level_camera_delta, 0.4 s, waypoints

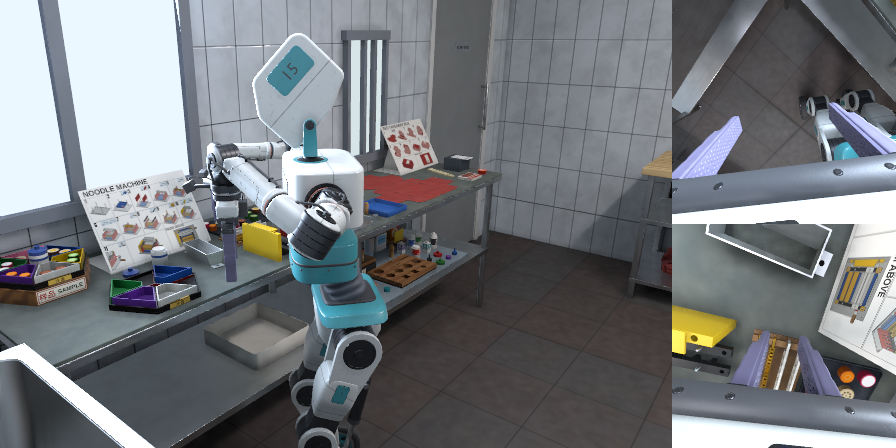R -434 660 2002, 0 100 -1, -82 0 57, 42. L -251 520 1227, 0 100 0, -16 0 99, 128. Base. Camera 1626, 0 32 95, 100 0 0

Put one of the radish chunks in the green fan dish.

R511511646500497500500 L500500500 B500500500
